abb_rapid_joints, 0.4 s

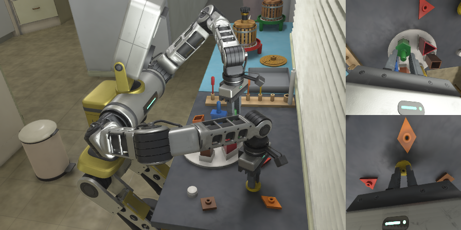R joints 119 28 -119 85 -63 79 -115, 496 -151 40, 0 0 -100, -30 -95 0, 16. L joints 136 21 -114 98 130 -81 48, 395 55 136, 3 0 -100, -30 -95 0, 32. Torso joints 222. Base. Camera 586 -871 765, -34 76 -55, 93 35 -10
T_ROB_R: MoveAbsJ [118.7,28.4,-119.4,85.3,-63.4,78.9,-115.0], vmax, fine, tool0;
T_ROB_R: g_MoveTo 16.5;
T_ROB_L: MoveAbsJ [135.7,20.7,-113.8,98.2,130.2,-80.7,47.7], vmax, fine, tool0;
T_ROB_L: g_MoveTo 31.6;
Set_torso [221.6];
Set_base [0.0,0.0,0.0];

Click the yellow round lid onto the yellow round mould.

T_ROB_R: MoveAbsJ [126.4,28.0,-116.6,88.4,-58.1,84.7,-111.5], vmax, fine, tool0;
T_ROB_R: g_MoveTo 8.8;
T_ROB_L: MoveAbsJ [138.5,23.0,-111.3,93.1,132.4,-88.7,43.7], vmax, fine, tool0;
Set_torso [220.7];
Set_base [-0.3,-0.1,0.0];
